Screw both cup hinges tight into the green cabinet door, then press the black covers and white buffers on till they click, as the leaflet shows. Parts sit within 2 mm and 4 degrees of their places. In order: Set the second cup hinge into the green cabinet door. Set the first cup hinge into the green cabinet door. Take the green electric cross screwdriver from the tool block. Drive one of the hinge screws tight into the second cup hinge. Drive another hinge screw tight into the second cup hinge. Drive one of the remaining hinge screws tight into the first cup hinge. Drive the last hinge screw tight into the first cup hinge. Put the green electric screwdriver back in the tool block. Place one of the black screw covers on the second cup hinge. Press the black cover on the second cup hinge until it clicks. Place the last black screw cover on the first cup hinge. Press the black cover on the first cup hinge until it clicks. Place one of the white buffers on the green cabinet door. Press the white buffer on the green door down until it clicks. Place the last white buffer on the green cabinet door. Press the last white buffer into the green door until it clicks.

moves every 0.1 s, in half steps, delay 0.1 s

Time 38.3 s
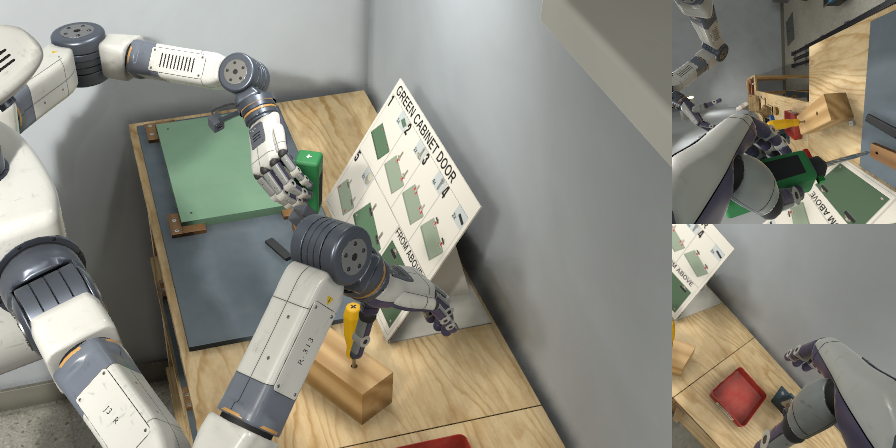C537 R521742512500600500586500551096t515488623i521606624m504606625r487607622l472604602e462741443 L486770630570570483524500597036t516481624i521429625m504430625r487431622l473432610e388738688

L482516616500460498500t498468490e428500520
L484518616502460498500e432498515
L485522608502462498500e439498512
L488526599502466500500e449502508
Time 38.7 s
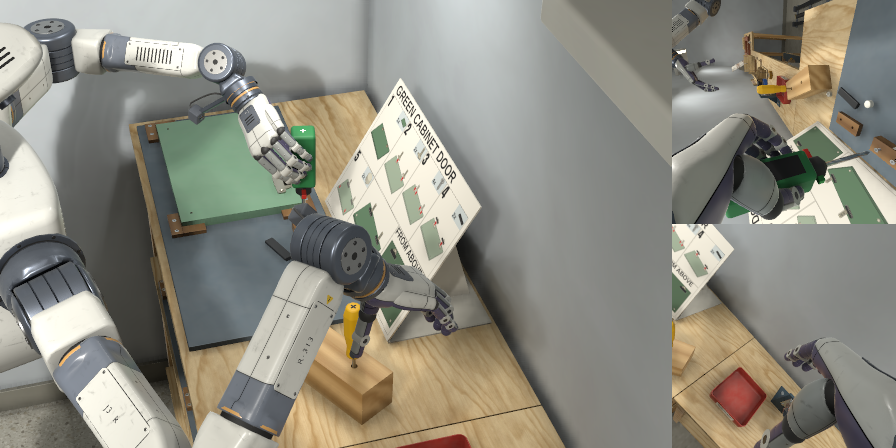C537 R521741512500600500586500551096t515488623i521606624m504606625r487607622l472604602e462741443 L484774653572569502497500600036t516481624i521429625m504430625r487431622l473432610e373738693

L491528579502472500500e464500506
L495524554500478500500
L495520529500486500500
L498510511
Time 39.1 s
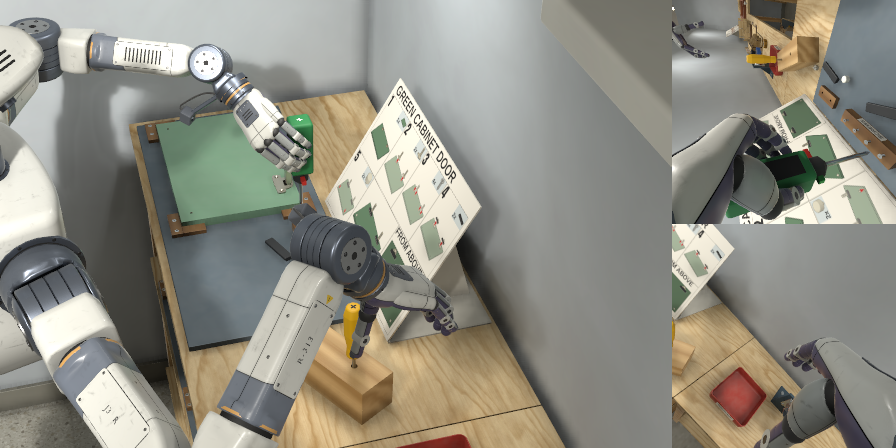C537 R521742512500600500586500551096t515488623i521606624m504606625r487607622l472604602e462740443 L482780668570570515479500598036t516481624i521429625m504430625r487431622l473432610e365739694

L498502502
hold
hold
L500498498502492498500
L501498496502482500500
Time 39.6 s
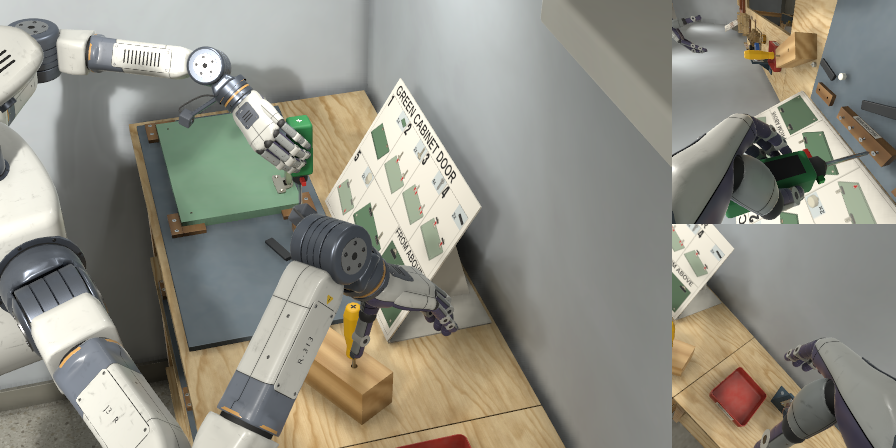C537 R521742512500600500586500551096t515488623i521606624m504606625r487607622l472604602e462740443 L482780668570569516478499598036t516481624i521429625m504430625r487431622l473432610e365739694

L503500493502472500500t497468490
L503500493502468500500
L503500493502464500500
L503498493500464500500
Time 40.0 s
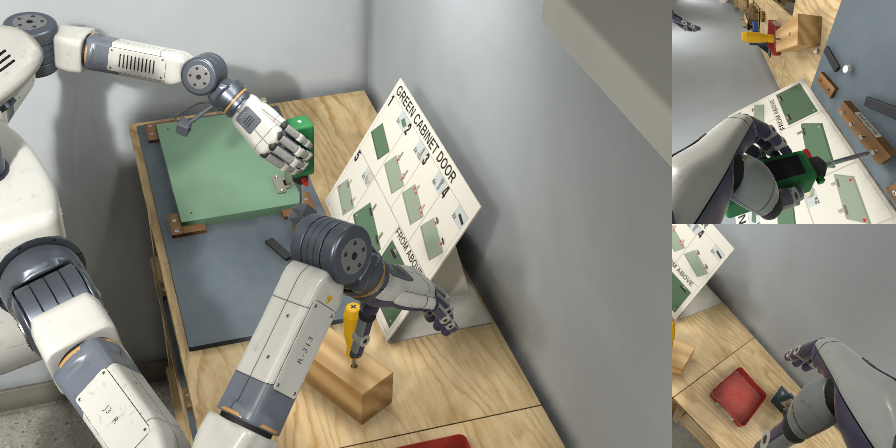C537 R521742512500600500586500551096t515488623i521606624m504606625r487607622l472604602e462740443 L482781668567569528464498593036t515481624i521430625m504430625r487431622l472432610e364736694

L503498491500464500500
L503500493500464500500
L505500493502466500500e518504499
L505498495502470498500
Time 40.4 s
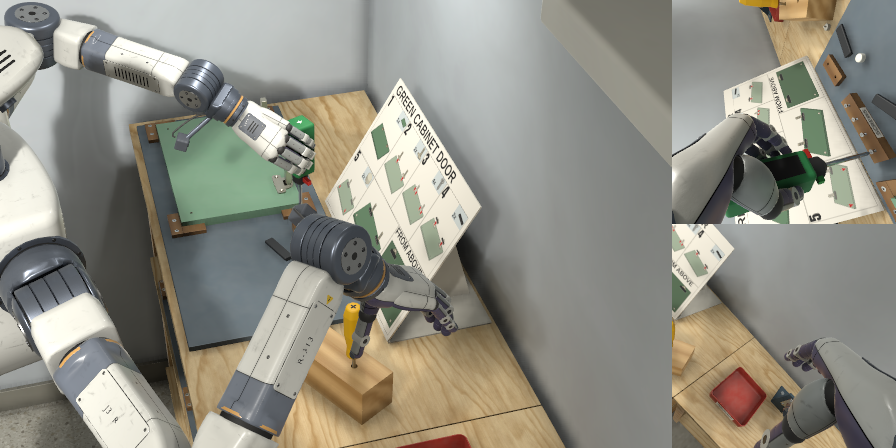C537 R521742512500600500586500551096t515488623i521606624m504606625r487607622l472604602e462740443 L483781667558569543443497582036t515481624i521430625m504430625r487431622l472431610e366732694

L504496497502478498500
L500498498500484500500
L500498498
hold
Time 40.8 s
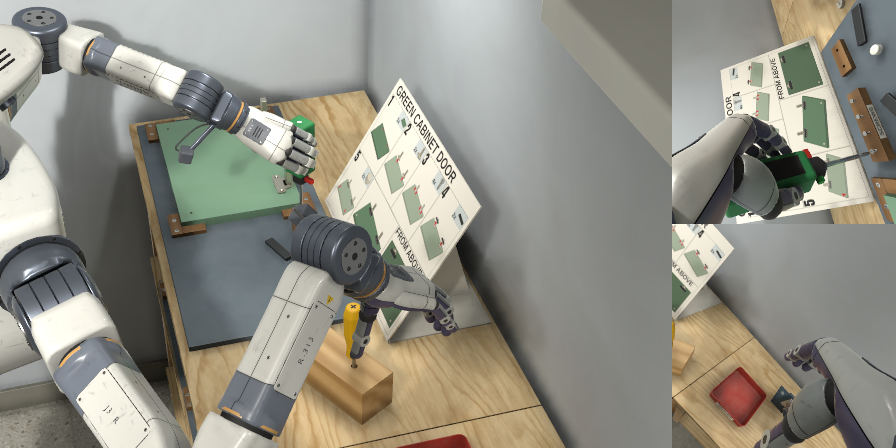C537 R521742512500600500586500551096t515488623i521606624m504606625r487607622l472604602e462741443 L483781667550569552430497571036t515481624i521430625m504430625r487431622l472431610e369734694

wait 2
L500500500
L502502500
hold
L500502498
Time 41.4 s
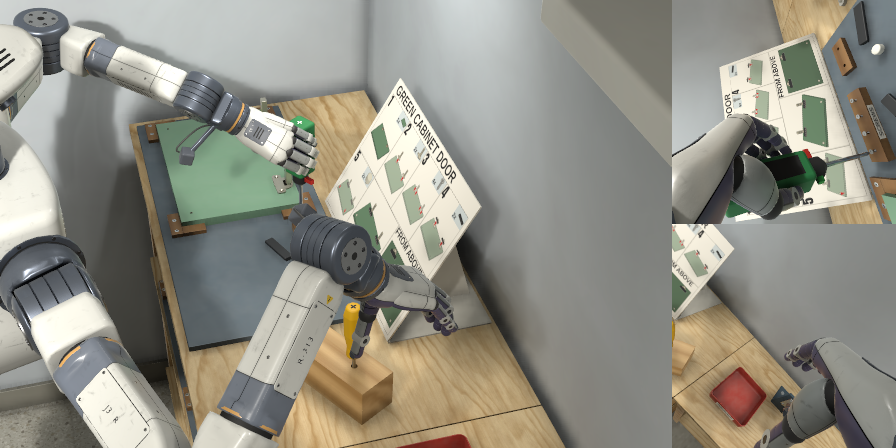C537 R521742512500600500586500551096t515488623i521606624m504606625r487607622l472604602e462741443 L483781667550569552429497571036t515481624i521430625m504430625r487431622l472431610e370734694

L498502498
L498502498
L500502500
L500504500
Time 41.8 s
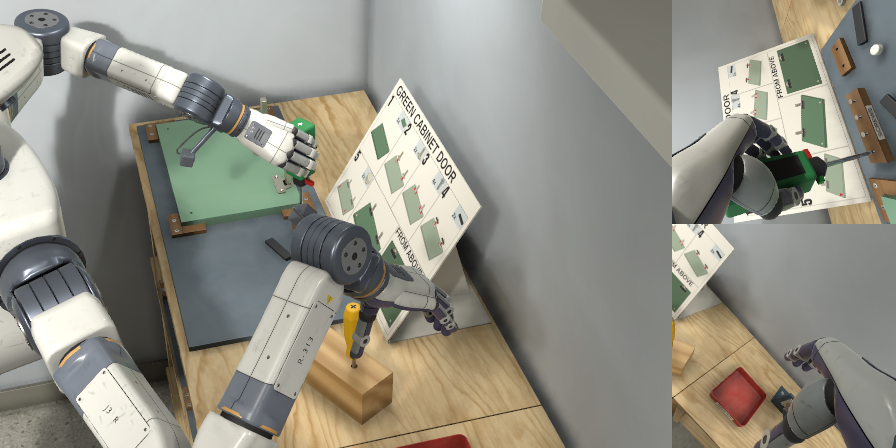C537 R521742512500600500586500551096t515488623i521606624m504606625r487607622l472604602e462741443 L483782667550569552429497571036t515481624i521430625m504430625r487431622l472431610e370735694

hold
L500502500
hold
hold
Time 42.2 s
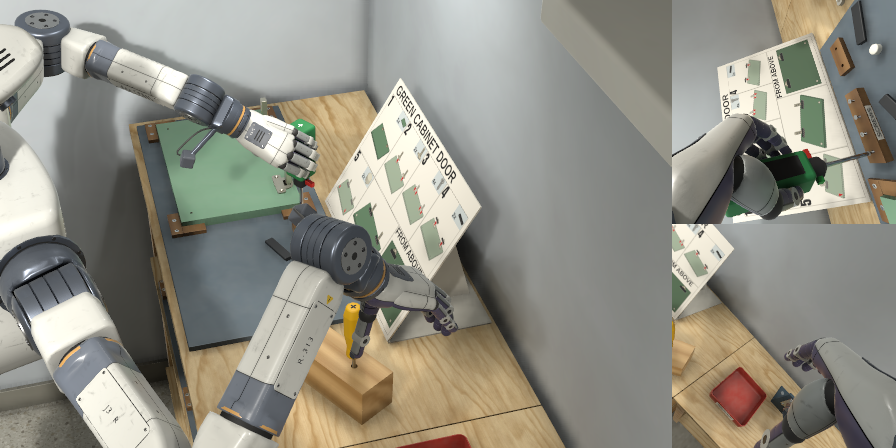C537 R521742512500600500586500551096t515488623i521606624m504606625r487607622l472604602e462741443 L484783667550569553429497571036t515481624i521430625m504430625r487431622l472431610e370735694

L498502498
hold
L500500498
L500498500
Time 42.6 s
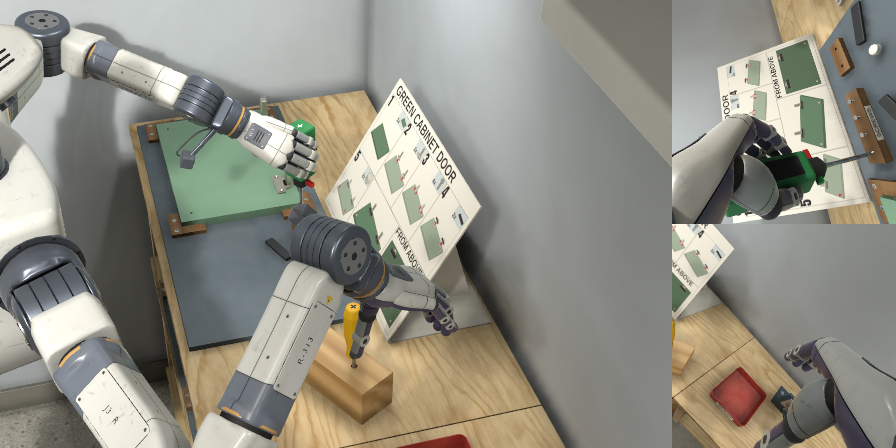C537 R521742512500600500586500551096t515488623i521606624m504606625r487607622l472604602e462741443 L483783667550569553429497571036t515481624i521430625m504430625r487430622l472431610e370735693

L500496500
L500492500
L500486498
L500480498
